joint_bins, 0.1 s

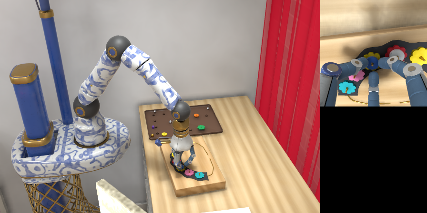R joints 27 27 -7 108 5 45 -96, 431 -238 910, 1 0 -100, 52 85 1, 20, tips 0 -19 146, 15 9 146, -15 9 146. Torso joints 521. Base. Camera 245 -1366 1871, 8 85 -52, 99 -12 -4

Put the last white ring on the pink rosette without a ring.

128 128 128 128 128 128 128 44 128 128 128 128 128 128 128 128 128 128 128 128 128
